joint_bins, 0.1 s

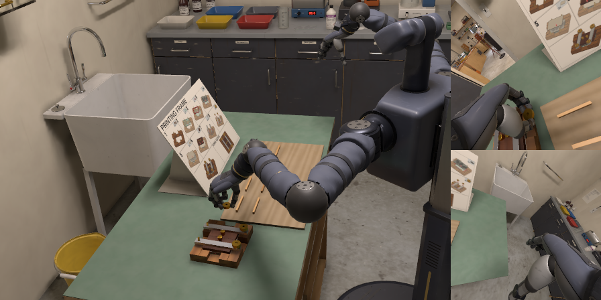R joints 97 53 -62 107 -106 98 -132, 537 -246 293, 0 0 -100, 100 0 0, 96, tips 15 -12 123, 21 106 124, 4 106 125, -13 107 122, -28 104 102. L joints 83 109 -89 134 53 -70 73, 362 484 77, 0 -1 -100, -78 -63 0, 17, tips 15 -28 124, 24 -60 125, 6 -61 125, -10 -43 56, -22 -42 51. Torso joints 654. Base. Camera -607 1228 966, 68 -54 -50, -65 -75 -8

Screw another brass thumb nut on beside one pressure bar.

128 128 128 128 128 128 128 255 128 128 128 128 128 128 128 128 128 128 128 128 128 128 128 127 120 130 120 128 107 157 7 128 128 128 128 128 128 128 128 128 128 128 128 128 128 128 128 128 128 128
